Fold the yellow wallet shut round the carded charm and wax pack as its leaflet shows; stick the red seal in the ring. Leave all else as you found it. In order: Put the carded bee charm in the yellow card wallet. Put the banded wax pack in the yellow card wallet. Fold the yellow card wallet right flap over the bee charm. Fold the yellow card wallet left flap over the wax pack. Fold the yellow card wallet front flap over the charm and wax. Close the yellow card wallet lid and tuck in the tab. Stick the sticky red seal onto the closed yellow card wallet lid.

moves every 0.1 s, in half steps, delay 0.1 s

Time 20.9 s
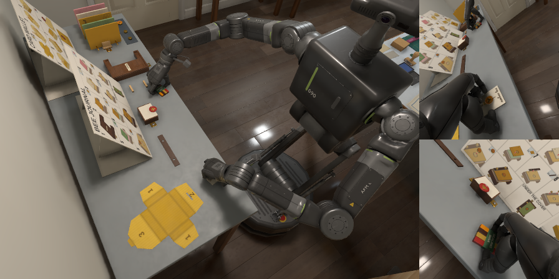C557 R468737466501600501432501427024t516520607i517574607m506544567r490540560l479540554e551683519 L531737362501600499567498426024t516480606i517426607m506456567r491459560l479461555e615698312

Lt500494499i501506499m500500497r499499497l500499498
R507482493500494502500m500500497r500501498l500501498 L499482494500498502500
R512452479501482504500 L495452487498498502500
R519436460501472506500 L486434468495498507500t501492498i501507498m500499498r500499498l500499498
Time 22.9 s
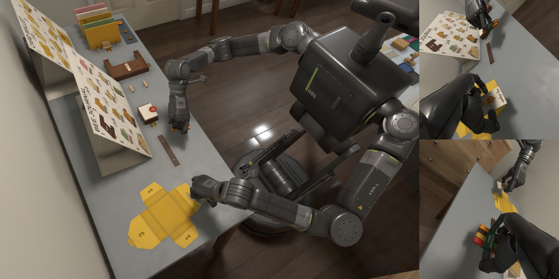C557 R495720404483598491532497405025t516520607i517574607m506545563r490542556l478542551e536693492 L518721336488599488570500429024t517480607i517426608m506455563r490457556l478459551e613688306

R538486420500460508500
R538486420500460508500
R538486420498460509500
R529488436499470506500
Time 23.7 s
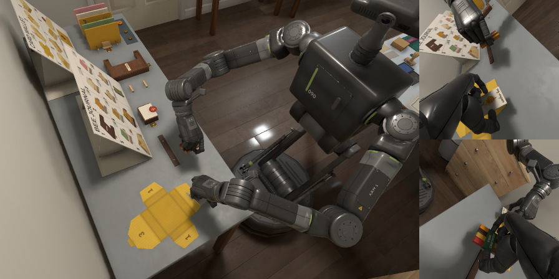C557 R504717382481597483565499424025t516520607i517574607m506545563r490542556l478542551e529695470 L518721336488599488570500429024t517480607i517426608m506455563r490457556l478459551e613688306

hold
hold
B504500500
B515500499
B529499499
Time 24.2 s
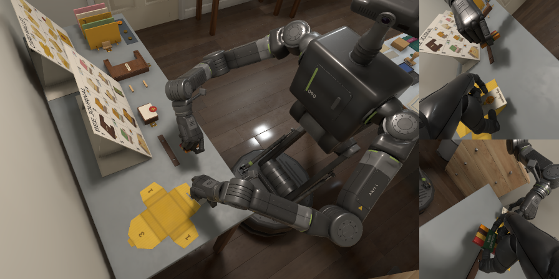C557 R504717381481597483565499424025t516520607i517574607m506545563r490542556l478542551e527695469 L518721335488599488570500429024t517480607i517426608m506455563r490457556l478459551e610688305

R493502495502500500500 L495502495500500500500 B538499498
B541499498
L498500498 B536499498
B524499499
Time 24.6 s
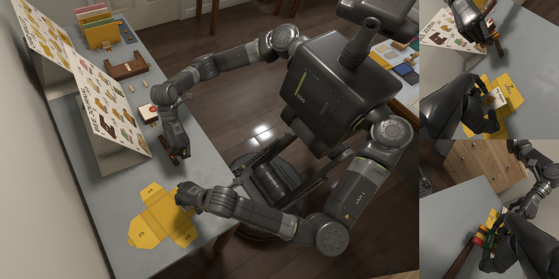C557 R490718374481597483565500424025t516520607i517574607m506545563r490542556l478542551e516694463 L504721328488599488570500428024t517480607i517426608m506455563r490457556l478459551e599688298

hold
hold
hold
hold
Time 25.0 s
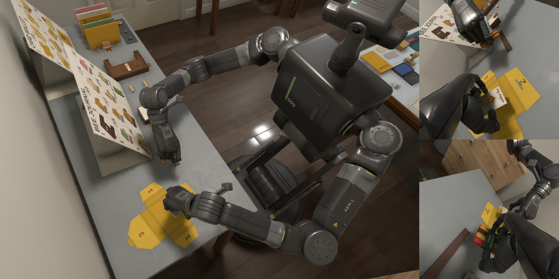C557 R486717372480597483565500424025t516520607i517574607m506545563r490542556l478542551e511694461 L500721326487598488570500428024t517480607i517426608m506455563r490457556l478459551e594688295

hold
hold
L502498500
hold
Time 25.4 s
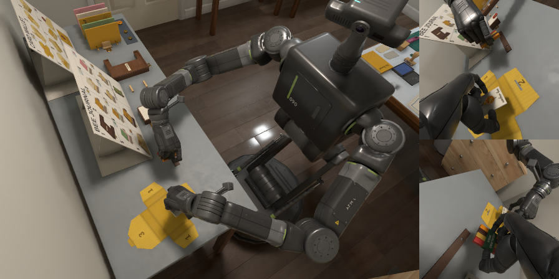C557 R485718372481597484565500424025t516520607i517574607m506545563r490542556l478542551e511694460 L499722325488599488570500428024t517480607i517426608m506455563r490457556l478459551e594688295

hold
hold
hold
L473516507504502497500
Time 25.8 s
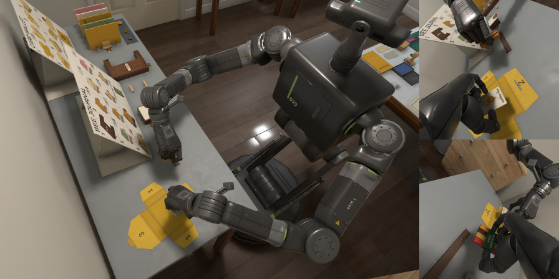C557 R486717372481597483565500424025t516520607i517574607m506545563r490542556l478542551e511694460 L499721326487598488570500428024t517480607i517426608m506455563r490457556l478459551e594688295

L446532516507504493500
L433540521506504491500
L436538518505504493500
L456538512504502497500
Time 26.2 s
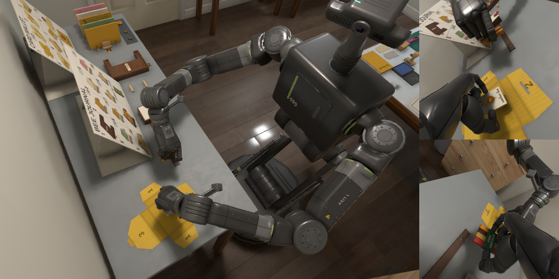C557 R486717372481597483565500424025t516520607i517574607m506545563r490542556l478542551e511694460 L491727328492599492568500427024t517480607i517426608m506455563r490457556l478459551e585687302

L477534506504502499500
L492532501
L498528500
L502516500
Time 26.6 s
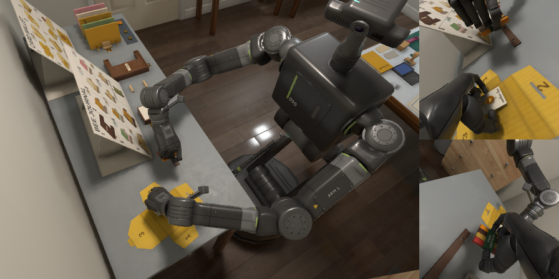C557 R485717372481597483565500424025t516520607i517574607m506545563r490542556l478542551e511694460 L484734330494600495567500426024t517480607i517426608m506455563r490457556l478459551e578686310

Lt500493498
L504502499
hold
hold
L502498500
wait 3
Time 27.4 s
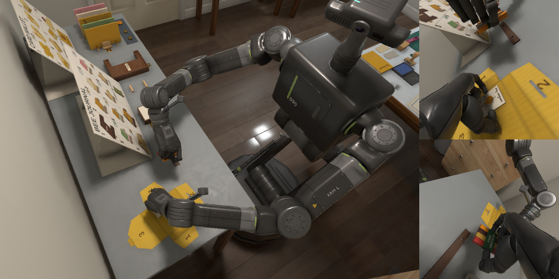C557 R485717372481597483565500424025t516520607i517574607m506545563r490542556l478542551e511694460 L484736330493600495567500426025t517480607i517427608m506455563r490457556l478459551e578687311

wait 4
Lt499495499i500505498
Lt500499500i500502500
Lt500501500i500499500
Lt500502500i500498500
Lt500503500i500497500
Lt499503500i500497500
Lt500503500i500497500m500501504r500502502l500501502
Lt500502500r500502503l501502502
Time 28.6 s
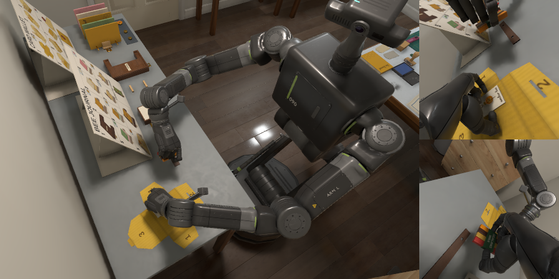C557 R485717372481597483565500424025t516520607i517574607m506545563r490542556l478542551e511694460 L484736330493600494567500426029t516484607i517423608m506455563r490458556l478459551e578687311

Lt500501500m500500506r500501506l501502503
Li499499500m500500506r500500505l501501504
L506490499502500502500m500500506r500500503l500500504
L521466492505496507500r500500502l500501503
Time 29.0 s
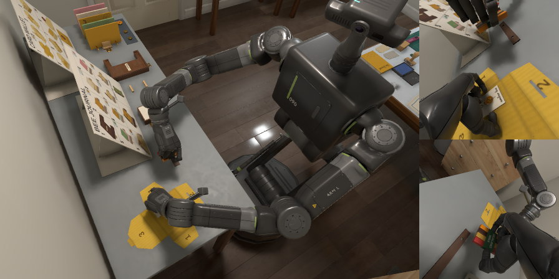C557 R485717372481597483565500424025t516520607i517574607m506545563r490542556l478542551e511694460 L484736330493600494567500426031t516485607i516422608m506456571r490459562l479461555e578687311

R504498491 L544444484512492512500m500500502r500500502l500500502
R512506455 L572446470518490519500m500500501r500500502l500500502
R519514417 L591462465522488522500m500500501r500500502
R521520394500498502500 L601476461525488524500r500500502l500500502
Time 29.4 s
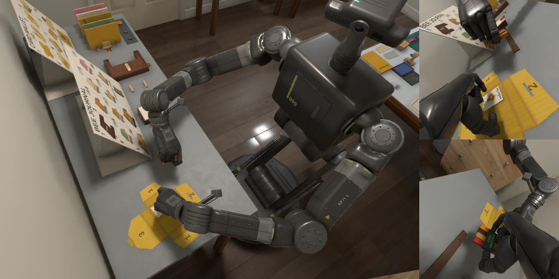C557 R486718367481597483565499424025t516520607i517574607m506545563r490542556l478542551e511695458 L493727327484599502570513430031t516485607i516421608m506456574r490459564l478461558e589691302

R521518392 L603480461524488522500
R519518397 L601482461524488522500
R520518399498498500500 L601480463525488524500
R520520399 L601480465525488524500
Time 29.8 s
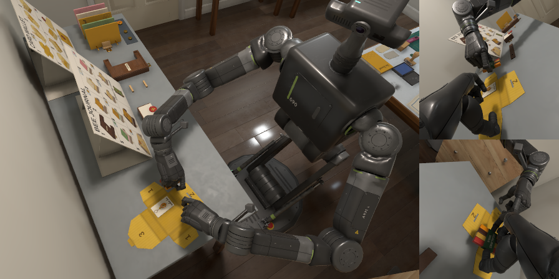C557 R490723346481597484565500424025t516520607i517574607m506545563r490542556l478542551e511695440 L512723319468593516572535440031t516485607i516421608m506456574r490459566l478461560e616699292

R519518397498498502500 L601482463524488522500
R519520397 L601482463524486522500
R517520405498498502500 L601482463525486524500
R512528433 L599484463523488524500
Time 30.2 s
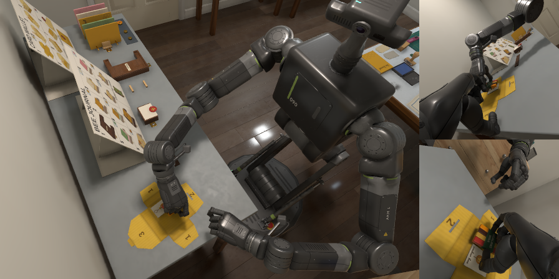C557 R494728323481597483567500425025t516520607i517574607m506545563r490542556l478542551e516691416 L534719312449582528569558455031t516485607i516421608m506456574r490459566l478461560e649702292

R505534462 L591486467520488521500
R497540486 L557490479513492514500e566500526
R495536497 Le524498510
R498522500 L502498500
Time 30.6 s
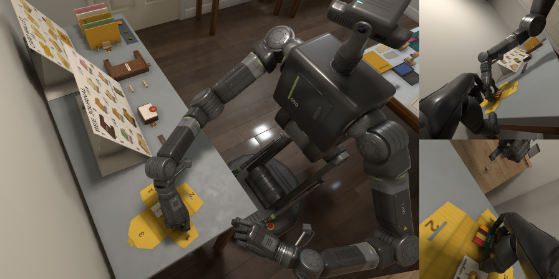C557 R495735317480597483567500426025t516520607i517574607m506545563r490542556l478542551e519690410 L546716307440573532564568465031t516485607i516421608m506456574r490459566l478461560e664702297

R498508502500500500500
hold
hold
hold
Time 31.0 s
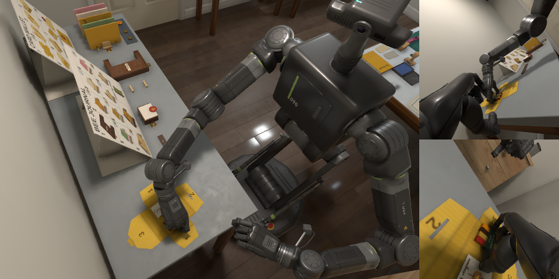C557 R495736317481597483567500426025t516520607i517574607m506545563r490542556l478542551e519690410 L546716307440573532564568465031t516485607i516421608m506456574r490459566l478461560e664702298

hold
L498498502
L497498505
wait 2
L501498504
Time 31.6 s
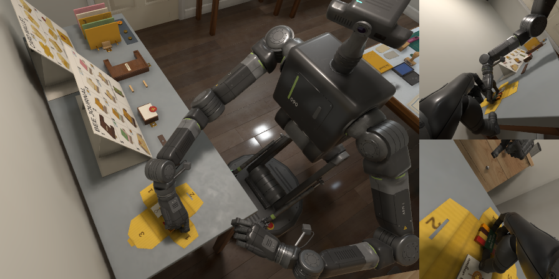C557 R495736317481597483567500426025t516520607i517574607m506545563r490542556l478542551e519690410 L546717308440573532564568465031t516485607i516421608m506456574r490459566l478461560e663702298

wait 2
Lt505497502i500496502m500500502
Lt529482504i500479507m499499517r500503507l501500501
Lt548462496i502458504m497467547r498491535l499499517
Lt547444481i507450494m498414541r493447553l491473542
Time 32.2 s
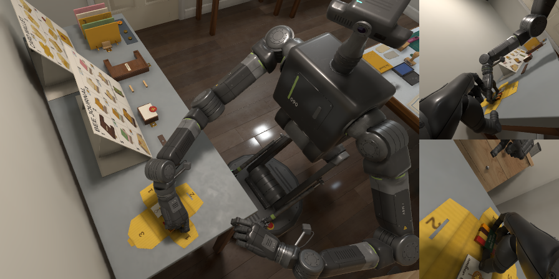C557 R495736317481597483567500426025t516520607i517574607m506545563r490542556l478542551e519690410 L546717308440573532564568465029t534476612i515408614m506457586r490462571l479461561e663702298

Lt522437468i508462486m499396508r493403529l482431534
Lt494446467i509478485m501424480r494407495l482419504
Lt486468479i505492492m501477487r499455485l489451490
Lt490487492i501502502m500498498r500489492
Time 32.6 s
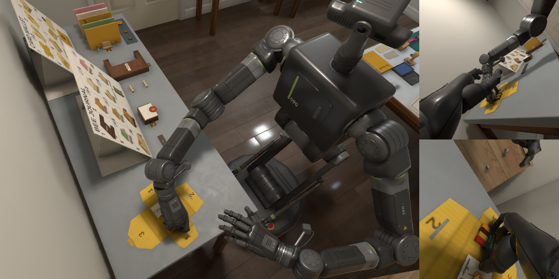C557 R495736317481597483567500426025t516520607i517574607m506545563r490542556l478542551e519690410 L546717308440573532564568465038t571411582i524362602m504355611r483373613l462400601e663702298

Lt496506506i494526521m499523514r501510507l500499500
Lt492523514i490560529m499573511r503549515l502518509
L500498502t481537513i493581520m501594481r506588492l511559505
Lt469545501i498563506m503574456r506580459l516574476
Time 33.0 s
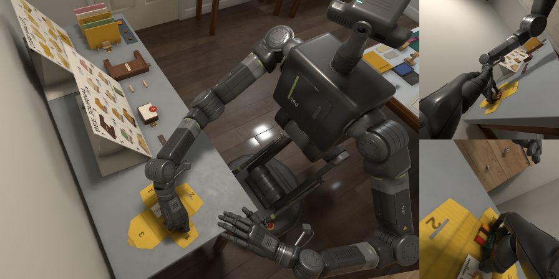C557 R495736317481597483567500426025t516520607i517574607m506545563r490542556l478542551e519690410 L546717308440573532564568465000t555413585i517399626m503404625r485395619l462395599e663702298

Lt471536493i501533497r503545448l512554460
Lt481522494l508518464
Lt491510498i500504499m500502493
Rr500501500 Lt496502498m500500495r501500497l501500495
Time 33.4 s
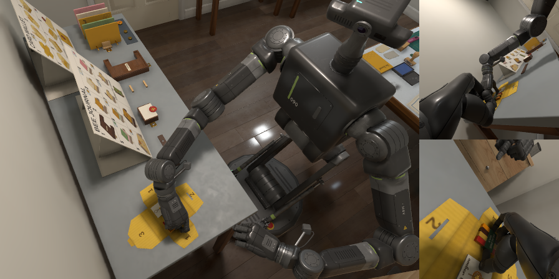C557 R495736317481597483567500426025t516520607i517574607m506545563r490542556l478542551e519690410 L546717308440573532564568465000t526454583i517448626m506456580r490460570l477462565e663702298

Rt500503499i500497499 Lt499501498m500500496l500500498
Rt500499500i500500501r500499500 Lt499500498i500501500
Ri500501500r500499500 Lt499500499
Rt500498500i500502500
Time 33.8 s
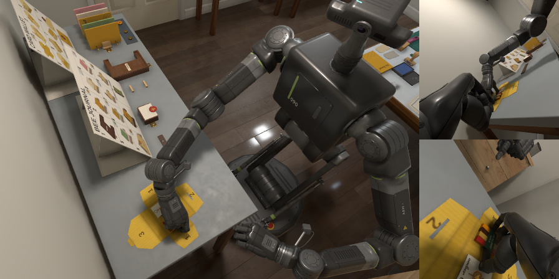C557 R495736317481597483567500426026t516519607i517575607m506545563r490542556l478542551e519690410 L546717308440573532564568465000t522456580i517452625m506456575r490460567l477461560e663702298

Rt498498500i500503500
Rt497497501i499504502
R502498502t498496501i499505503
Rt500496502i499505504
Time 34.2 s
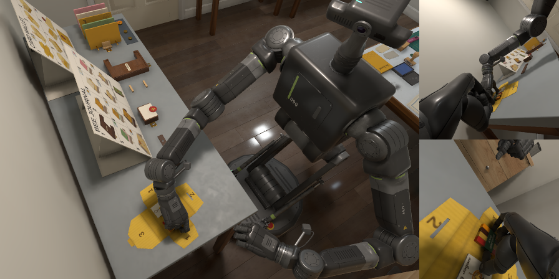C557 R494736317481597483567500426029t514517607i516576607m506545563r490542556l478542551e519690410 L546717308440573532564568465000t521456580i517452625m506456575r491460567l477461560e663702298

Rt501498501i499505503
Rt501500500 L500498502502500500500
Ri499505502 L478502514
L445506535
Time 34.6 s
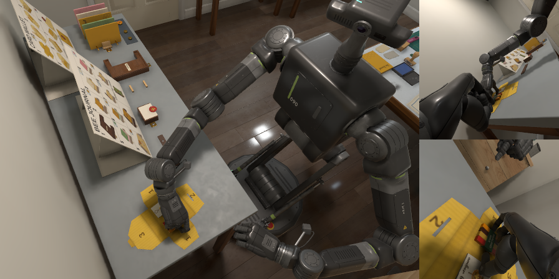C557 R495736317481597482567500426033t515514608i516578609m506545563r490542556l478542551e519690410 L545717308440573532564568465000t521456580i517452625m506456575r491460567l477461560e663702298

R500484512500502498500t501501500i500505502 L420508550
R499452529499506492500 L413508555
R496436554497510486500t500500501i500501500m500499502r500500501l500499501 L411508557498500500500
R497444580496514480500t500499500i500497498m500499505r500498502 L413508557
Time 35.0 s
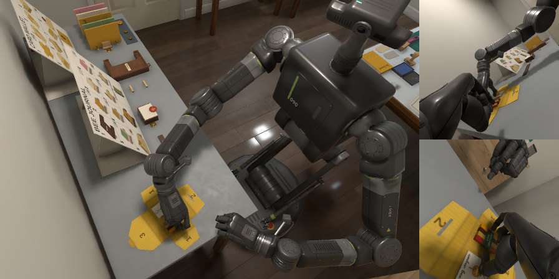C557 R494729322484597482564496423034t516515608i516583611m506545563r490542556l478542551e516691416 L528719318440573533564568465000t521456580i517452625m506456575r491460567l477461560e647708298

R498462598498516478500m500500506r500499506l501498505 L413510557
R497470602498516476500m500500506r500499505l501499504 L415510557
R497470602496516476500m500500505 L415510555e414512518
R497472602496516476500m500499505r500500502l500500502 L415510555
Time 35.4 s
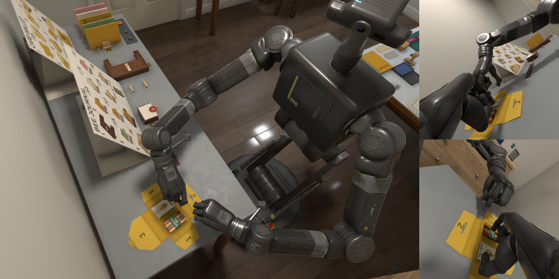C557 R494723339495598481555487418033t516514608i515580609m506545570r490541561l478540555e514696430 L513721327440573533564568465000t521456580i517452625m506456575r491460567l477461560e634711301

R497472602496516476500r500500502 L433506543
R497472602498516476500r500500502l500500502e501508591 L468502524
R498478578499512482500r500500502
R501486540r500500502l500500502
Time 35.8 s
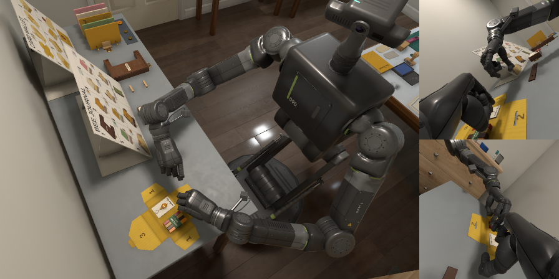C557 R493718359508597478543477413033t515514608i515580609m506544574r490540564l478540557e514701449 L502723334440573532564568465000t521456580i517452625m506456575r491460567l477461560e621713304

Rr500500502
hold
Rl501500501
L500496502
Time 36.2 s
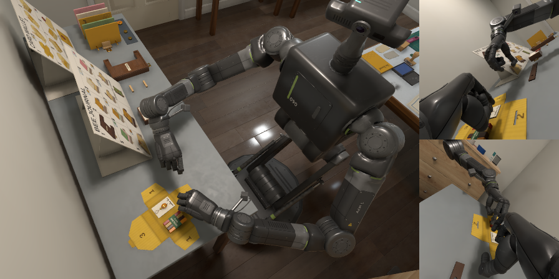C557 R494717361510597478541476412033t515514608i515580609m506544574r490540566l478540559e514700453 L502723334440573532564568465000t521456580i517452625m506456575r491460567l477461560e621713304

Rl501499501
R502498502
R502498502
L502498500
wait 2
Rt500497505i500503505 L505530495
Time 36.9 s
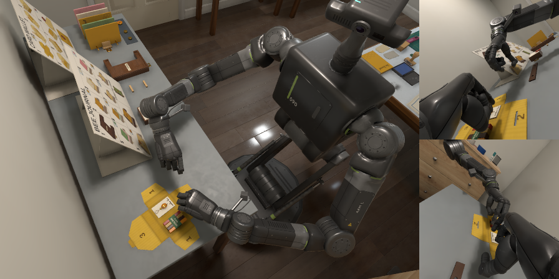C557 R494717362510597478541476412033t515514608i515580609m506544574r490540566l479539560e514700453 L502723334440573532564568465000t521456580i517452625m506456575r491460567l477461560e621713304

Rt500495508i500503507 L509558492
Ri500504506 L509564494
L506544497
L502522500
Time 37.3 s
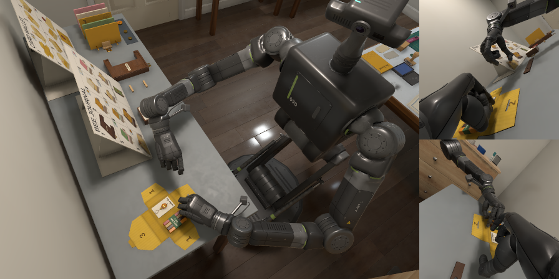C557 R494717362510597478541476412040t515509616i515584616m506544574r490540566l479539560e514700453 L503733333440573532564568465000t521456580i517452625m506456575r491460567l477461560e623717309

L502506502
L511504506i500501500
L523504514500502498500
L544504528500506498500
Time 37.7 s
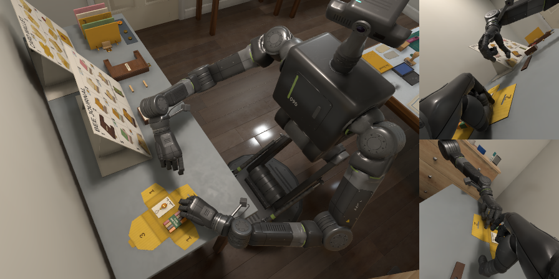C557 R494717362510597478541476412040t516509616i515584616m506544574r490540566l479539560e514700453 L503734333440573532564569465000t521456580i517450625m506456575r491460567l477461560e623717309

L563504541500508500500i501504499
L574504549500510500500
L577504551500510500500i501505498e564498492
L576504549500510498500i501506498e562496493
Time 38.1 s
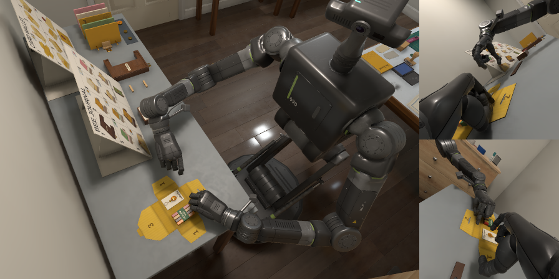C557 R494717362510597478542476412040t516509616i515584616m506544574r490540566l479539560e514700453 L513734340441573535562569463000t521456580i517449625m506456575r491460567l477461560e632718309

L574504549500510498500e560496497
L577502551500510498500e561496501
L577502551500510498500e559492501
L576504549502510498500i501507498e559492501
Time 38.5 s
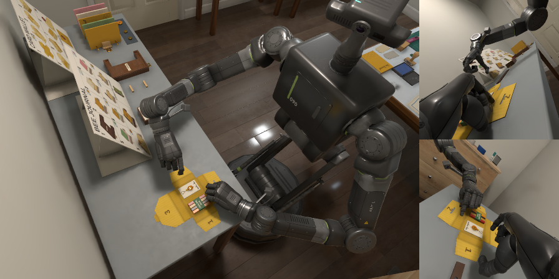C557 R494717362510597478541476412040t516509616i515584616m506544574r490540566l479539560e514700453 L528734349443573538560568459000t521456580i517449625m506456575r491460567l477461560e644717308

L572504548502510500500i501507497e555490502
L558504538i501508497e543492502
L539500525500504498500i501506498e528490499
R500498502 L516474499497502494500i501505498e506482477
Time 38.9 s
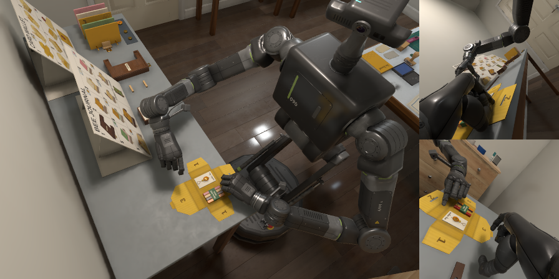C557 R494717362510597478542476412040t516509616i515584616m506544574r490540566l479539560e514701453 L541734358445572541558569456000t521456580i517453624m506456575r491460567l477461560e656715308

L497448472494500491500
L479442441492498489500i499500500
L470456418492496487500i499496502
L466470407492494487500i499495502
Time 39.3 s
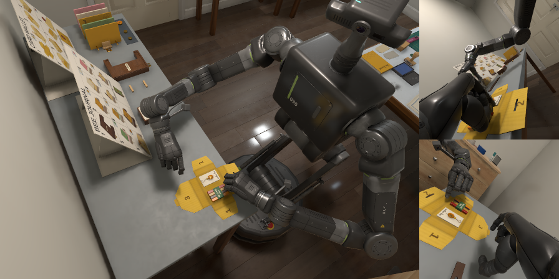C557 R494717362510597478541476412040t516509616i515584616m506544574r490540566l479539560e514701453 L541726353448576539561564454000t521456580i518457623m506456575r491460567l477461560e653710302

L464474405492494487500
L464476405491494485500
L464474405489494486500
L464476405490494488500
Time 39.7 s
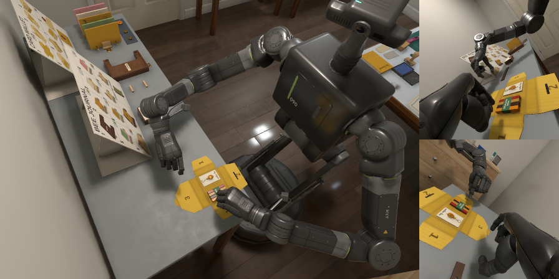C557 R494717362510597478541476412040t516509616i515584616m506544574r490540566l479539560e514701453 L533721331455584531569554453000t521456580i517452625m506456575r491460567l477461560e645702292

L467478411490494488500
L479484441
hold
hold
